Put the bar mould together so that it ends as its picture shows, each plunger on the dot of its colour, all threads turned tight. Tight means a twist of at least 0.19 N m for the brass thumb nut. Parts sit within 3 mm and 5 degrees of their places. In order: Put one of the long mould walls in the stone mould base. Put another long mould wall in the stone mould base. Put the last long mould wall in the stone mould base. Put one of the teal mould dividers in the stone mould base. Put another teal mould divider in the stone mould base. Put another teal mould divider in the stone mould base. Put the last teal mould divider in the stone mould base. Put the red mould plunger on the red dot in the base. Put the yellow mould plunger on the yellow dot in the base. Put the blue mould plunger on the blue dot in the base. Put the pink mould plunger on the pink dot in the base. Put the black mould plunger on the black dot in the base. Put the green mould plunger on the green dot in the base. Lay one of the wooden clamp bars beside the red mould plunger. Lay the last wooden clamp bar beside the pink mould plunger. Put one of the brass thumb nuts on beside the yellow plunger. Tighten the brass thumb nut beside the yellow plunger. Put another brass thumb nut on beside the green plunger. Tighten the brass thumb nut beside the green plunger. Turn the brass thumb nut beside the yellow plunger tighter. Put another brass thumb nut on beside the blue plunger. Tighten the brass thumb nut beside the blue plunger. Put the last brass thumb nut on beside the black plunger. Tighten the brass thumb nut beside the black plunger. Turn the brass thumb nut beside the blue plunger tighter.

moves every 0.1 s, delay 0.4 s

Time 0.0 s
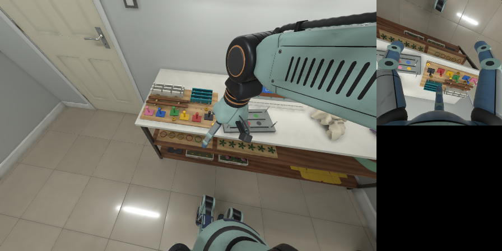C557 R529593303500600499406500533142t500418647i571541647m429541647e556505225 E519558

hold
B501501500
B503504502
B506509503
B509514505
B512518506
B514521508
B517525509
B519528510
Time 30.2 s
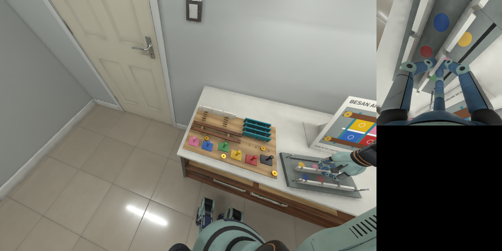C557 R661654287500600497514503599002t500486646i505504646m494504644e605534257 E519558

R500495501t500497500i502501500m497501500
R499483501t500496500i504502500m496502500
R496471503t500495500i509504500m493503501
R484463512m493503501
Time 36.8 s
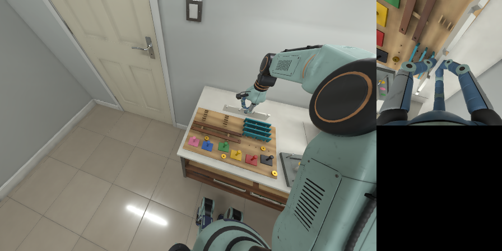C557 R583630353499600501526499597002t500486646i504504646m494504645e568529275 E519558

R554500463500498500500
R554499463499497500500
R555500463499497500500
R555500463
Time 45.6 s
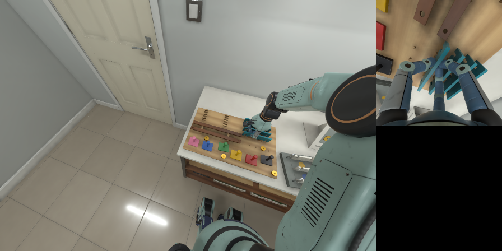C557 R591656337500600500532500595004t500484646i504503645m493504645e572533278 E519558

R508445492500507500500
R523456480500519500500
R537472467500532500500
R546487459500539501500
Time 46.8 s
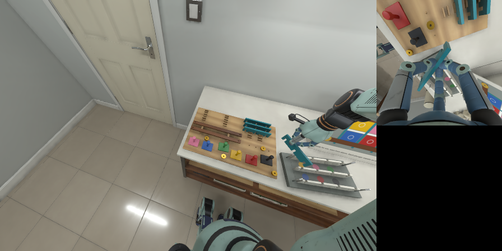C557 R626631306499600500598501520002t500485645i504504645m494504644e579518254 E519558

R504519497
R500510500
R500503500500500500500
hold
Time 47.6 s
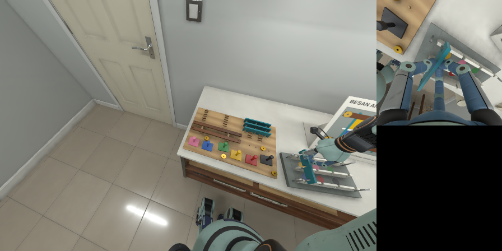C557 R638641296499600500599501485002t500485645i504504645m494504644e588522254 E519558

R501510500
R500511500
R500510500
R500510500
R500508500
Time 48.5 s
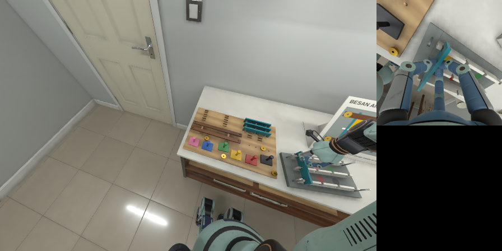C557 R639648296497600499599503487002t500485645i504504645m494504644e591526257 E519558

R500508500
R500505500
hold
hold
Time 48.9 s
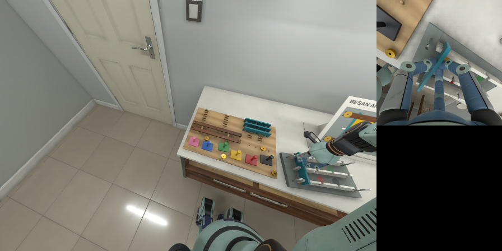C557 R639652296497600499599503487002t500485645i504504645m494504644e593527259 E519558

hold
Rt500511495i487492491m513493492
Rt500499500i499500500m501500500
Rt500498500i502501500m498501500
Rt500496500i503502500m497502500
hold
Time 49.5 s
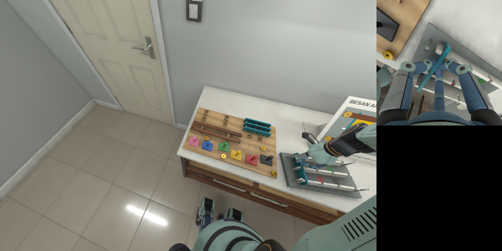C557 R639653296497600499599503487002t500485645i504504645m493504644e593528259 E519558

hold
Rt500501500i507503500m496502500
Rt500503500i507503500
hold
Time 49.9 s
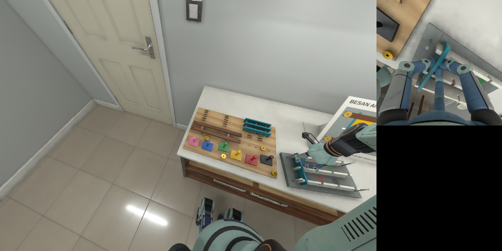C557 R639653296497600499599502487009t500481646i507505646m491505645e593528259 E519558

Ri505503501
Ri505502502
R500499500i506503502
R500491501
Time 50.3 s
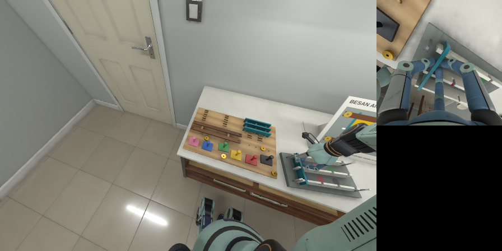C557 R639653296497600499599503487014t500482646i511507645m487507645e593528259 E519558

R500477502i506502502
R492467509500493500500i502500501
R479464522500482500500t500499500i500499500m498501501
R469474534500473500500t500498501
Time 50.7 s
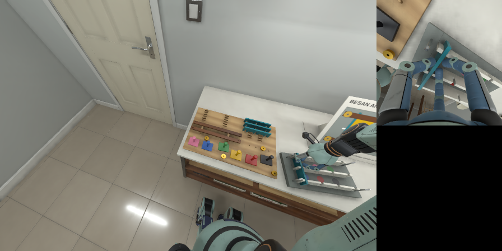C557 R639651296497600499599502487017t500483646i515510646m487508645e592527258 E519558

R464488540501469500500m498501502
R462497543501466500500m498501501
R461500543501466500500
R461501543501466500500
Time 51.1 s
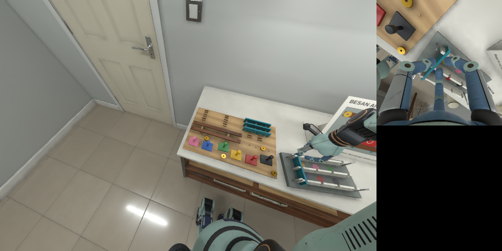C557 R631638304498600499599502511020t500482646i517510646m486508645e584522257 E519558

R461500543501466500500
R461501543500466500500
R461502544500465500500
R465510539501469500500
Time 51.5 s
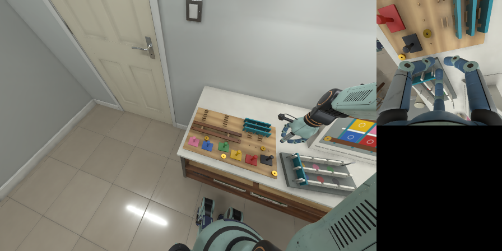C557 R614637323499600500581501558022t500481647i517510646m484509646e578523263 E519558

R474522528501477500500
R484527517501486500500
R494524507
R499515502501499500500
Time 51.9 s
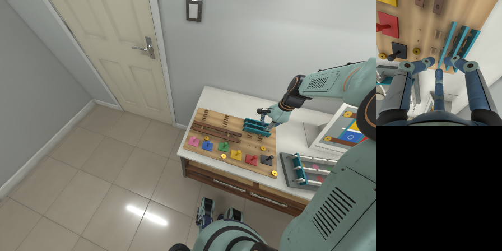C557 R598639340500600499544501590022t500481647i517510646m484509646e573529272 E519558

R501507500
hold
hold
hold
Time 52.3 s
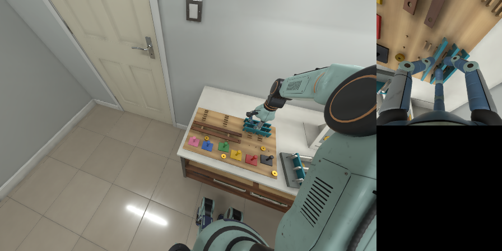C557 R593648345500600500532500595022t500481647i517510646m484509646e572534278 E519558

hold
R500508499
R500516499
R500518499
R500515499
R500508500
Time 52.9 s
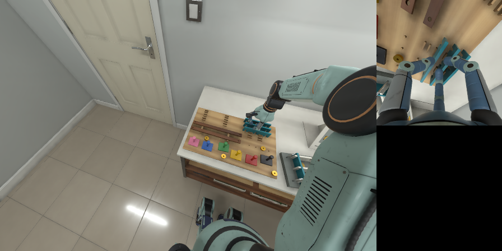C557 R593649345500600500532500595022t500481647i517510646m484509646e573535279 E519558

R500503500
hold
hold
Rt500505500i496498500m504498500
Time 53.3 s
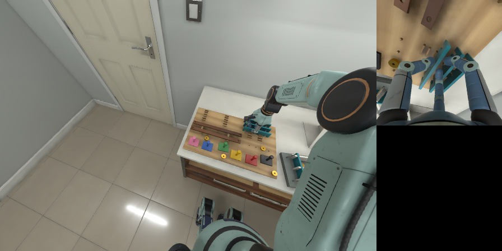C557 R593656344500600500532500595022t500481647i517510646m484509646e573538281 E519558

hold
Rt500506500i496498500m504498500
Ri496498500m504497500
Rt500500499i496497500m500499500
Ri495497500
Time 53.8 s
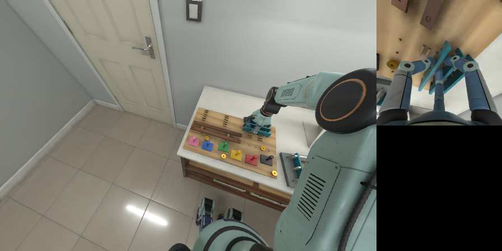C557 R593656344500600500532500595018t500484647i515509646m485508647e573538281 E519558

Rt500500499i495496499
Ri499499499m501499499
Rt500510495i490493493m512493493
Rt500519490i480488485m522488486
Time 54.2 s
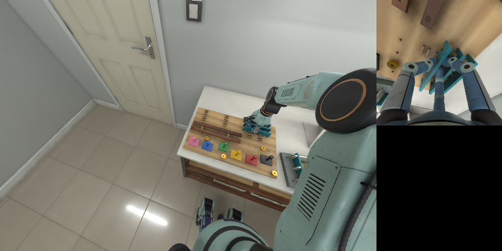C557 R593656344500600500532500595013t500485647i511507647m487507647e573538281 E519558

R500497500t500524486i474484478m526485480
R500485500i477484481m521486484
R501469500i478484481m519486484
R504452498500502500500i479484482m521486483
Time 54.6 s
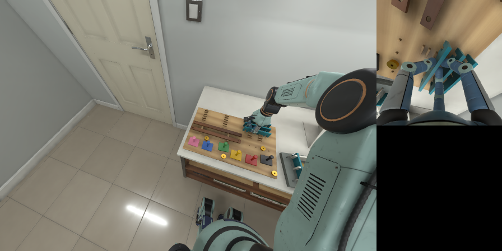C557 R593656344500600500532500595006t500486646i506505645m492506644e573538281 E519558

R510444492500507500500
R525455478500517500500
R540474466500526501500
R548490459499530501500
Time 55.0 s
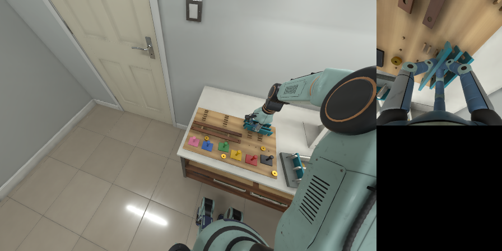C557 R594647344500600500532500595003t500487646i505505644m494505644e572532276 E519558

R550497457499532500500
R551500456499534500500
R551500456499534500500
R551500456500533500500i480483482
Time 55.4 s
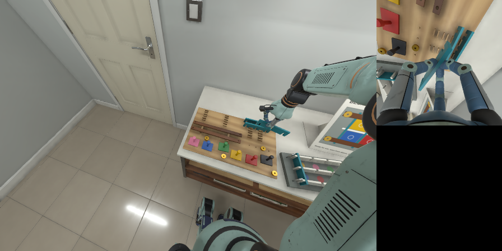C557 R607631334499600501558500581003t500487646i505505644m494505644e575524265 E519558

R551500456500533499500
R550501457499533499500
R548504459499532500500t500522487i477485481
R539514466499525500500
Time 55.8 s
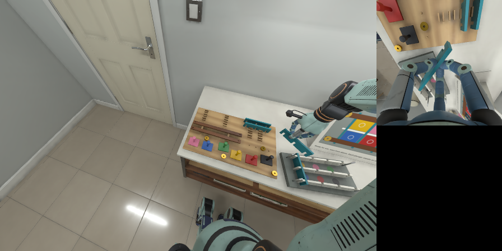C557 R629631315499600500590501543003t500487646i505505644m494505644e583522258 E519558

R527524477499517499500
R514525488499509499500
R504518497
R500509500
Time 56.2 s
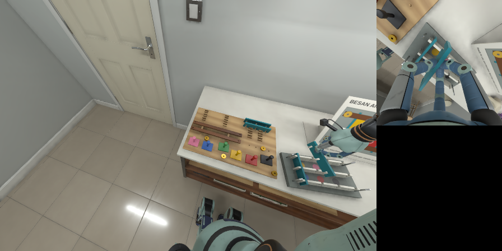C557 R650632297498600501600502497003t500487646i505505644m494505644e592524254 E519558

hold
hold
hold
R500501500
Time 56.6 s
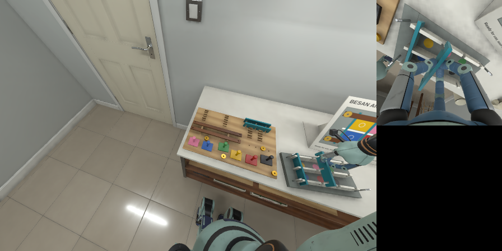C557 R655641293499600500599501485003t500487646i505505644m494505644e597528255 E519558

hold
R500500500
hold
hold
R500502501499500501500
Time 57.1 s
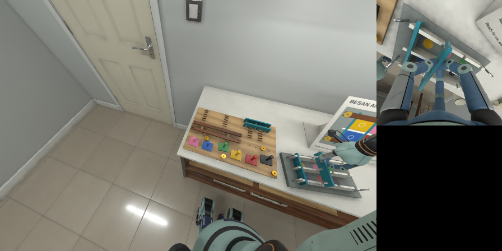C557 R655642293499600500599501485003t500487646i505505644m494505644e597528255 E519558

R500504501498500502500
R500505501498499502500
R500505501
R500508501499499501500
R500510500
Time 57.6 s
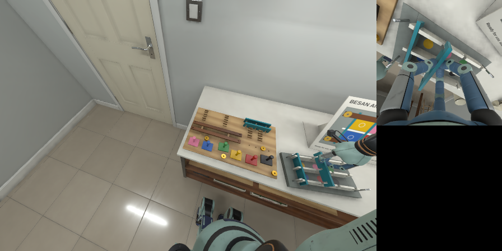C557 R655643293498600498599502485003t500487646i505505644m494505644e598529256 E519558

R500511500
R500509500
R499508500
R500507500
